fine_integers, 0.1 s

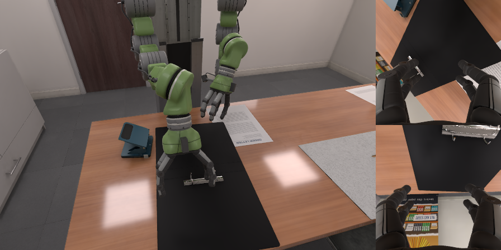R 691 -219 130, 41 -4 -91, 11 99 0, 109, tips 19 -63 147, 18 62 147, -18 63 146, -18 -64 146. L 425 -20 126, 26 -37 -89, -51 73 -45, 79, tips 18 48 147, 18 -48 146, -18 -48 147, -18 48 147. Camera 1008 -322 571, -75 26 -60, 33 94 -1
69051,-21920,13010,1462,27182,-303,10908,1864,-6302,14714,1842,6206,14697,-1842,6272,14638,-1842,-6356,14622,42512,-1957,12643,-8764,27919,-6700,7923,1821,4764,14671,1842,-4760,14646,-1842,-4776,14669,-1842,4766,14657

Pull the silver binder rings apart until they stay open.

done
